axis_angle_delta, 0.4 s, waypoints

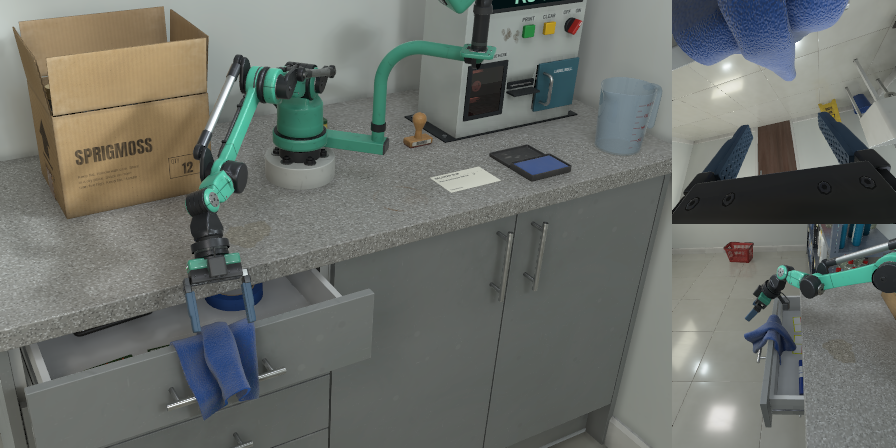R 562 69 29, 53 38 -76, -59 81 0, 72. Camera 1498 499 761, -84 -23 -49, -28 96 2

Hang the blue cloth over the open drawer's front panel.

position: -2.5 -2.4 6.8; rotation: 0.31 -0.06 0.95 0.1; gripper: 7.6
